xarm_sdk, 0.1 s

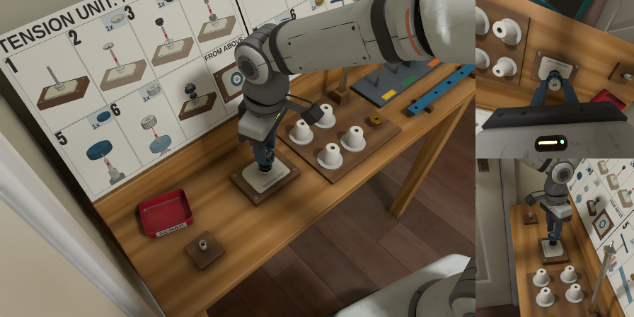R 457 175 97, -1 0 -100, -60 80 0, 31. Camera 53 379 676, 56 -21 -80, -41 -91 -6
arm.set_servo_cartesian([456.8, 175.2, 96.7, 179.8, -0.3, -142.9])
arm.set_gripper_position(238)

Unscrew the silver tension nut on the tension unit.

arm.set_servo_cartesian([457.0, 175.2, 96.4, 179.8, -0.3, -142.6])
